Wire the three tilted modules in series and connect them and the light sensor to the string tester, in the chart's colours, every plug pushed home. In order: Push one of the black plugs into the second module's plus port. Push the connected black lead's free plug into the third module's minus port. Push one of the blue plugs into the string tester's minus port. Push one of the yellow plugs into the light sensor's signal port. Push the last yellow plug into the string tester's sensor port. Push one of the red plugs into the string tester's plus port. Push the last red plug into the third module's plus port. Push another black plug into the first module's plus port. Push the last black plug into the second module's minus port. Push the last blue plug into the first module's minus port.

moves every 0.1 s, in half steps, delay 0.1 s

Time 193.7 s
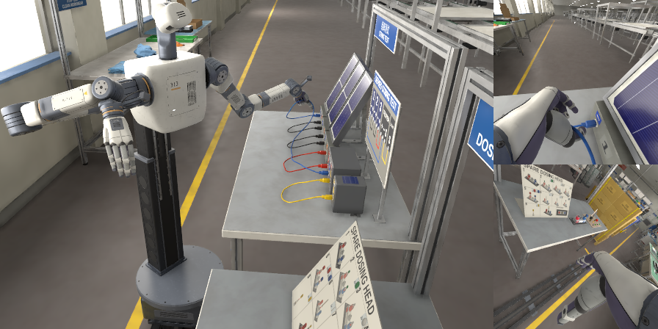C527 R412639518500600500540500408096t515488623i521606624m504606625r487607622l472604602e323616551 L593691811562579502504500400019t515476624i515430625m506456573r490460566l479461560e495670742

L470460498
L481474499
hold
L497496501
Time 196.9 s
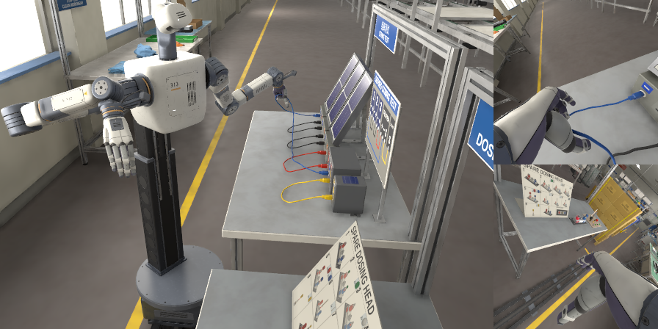C527 R412639518500600500540500408096t515488623i521606624m504606625r487607622l472604602e323616551 L559690811529595488496488401051t515499624i515409625m506457574r490460566l479461559e476668750

L490540493490504535500l500500501
L492534494490504528500
L493522495494502519500
L497510497
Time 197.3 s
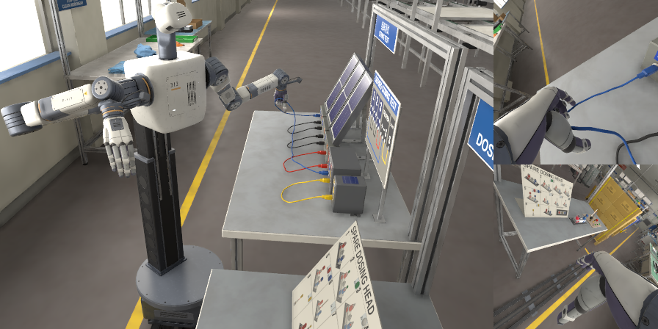C527 R412639518500600500540500408096t515488623i521606624m504606625r487607622l472604602e323616551 L556699809507598480497480402051t515498624i515409625m506457574r490460566l479461560e481663753

hold
L500500500l500501500
hold
Ll499500499
hold
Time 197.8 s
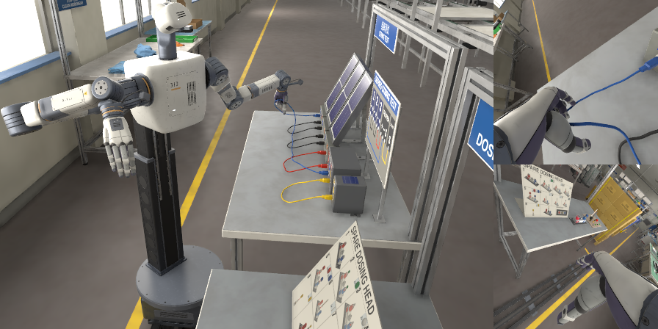C527 R412639518500600500540500408096t515488623i521606624m504606625r487607622l472604602e323616551 L555700809503598479497479402051t515498624i515409625m506457574r490460566l479462560e482663753

L500494500
L500486500
L500470500
L500456500l501500500
